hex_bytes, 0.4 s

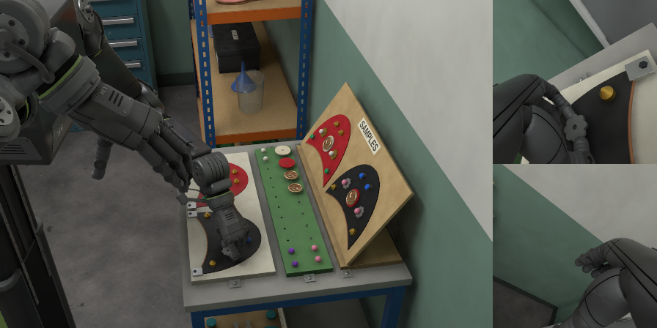R -127 377 489, 0 100 0, 100 0 -5, 81, tips 13 -10 103, 18 89 104, 3 90 105, -11 90 102, -24 88 86. L -60 919 880, 0 100 0, -51 0 86, 12, tips 14 -22 91, 15 -55 92, 5 -37 54, -9 -35 49, -18 -34 44. Base. Camera 923, -1 60 80, 100 2 0

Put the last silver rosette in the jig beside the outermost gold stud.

8008008008008008000008008008008008008008008008008008008008008008008007FD815800800800FFF8008008008017EF807800800800800800800800800800800800800
